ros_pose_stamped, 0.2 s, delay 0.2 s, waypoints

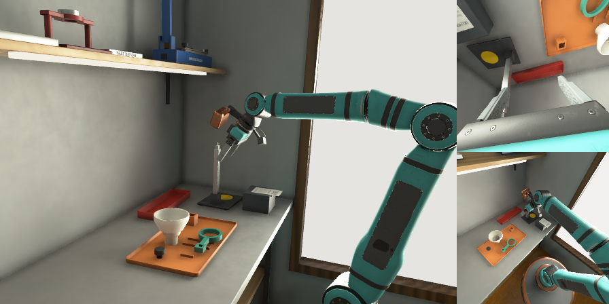R 548 103 242, 49 22 -84, -44 90 -2, 99. Camera -387 993 503, 71 -68 -19, -69 -72 4
pose: {position: {x: 0.5476, y: 0.1033, z: 0.2424}, orientation: {x: -0.217, y: 0.935, z: 0.054, w: 0.274}}
gripper: {position: 0.0988}

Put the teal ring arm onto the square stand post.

pose: {position: {x: 0.4719, y: 0.1827, z: 0.1902}, orientation: {x: -0.201, y: 0.939, z: 0.055, w: 0.273}}
